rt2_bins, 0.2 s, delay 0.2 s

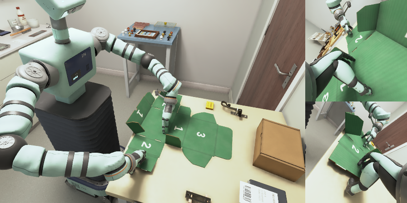R 512 -255 4, 8 11 -99, 25 96 12, 29, tips 13 11 91, 13 68 91, 5 37 63. L 550 -7 11, 0 -1 -100, -17 99 -1, 61, tips 13 11 102, 13 -87 104, 5 -37 63. Base. Camera 700 -616 677, -26 73 -63, 94 35 1

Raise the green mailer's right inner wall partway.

0 128 134 129 128 128 128 163 128 128 128 128 128 128 128 128 128 128 128 128 128 128 128 109 128 128 128 128 128 128 128 128 128 128 128 128
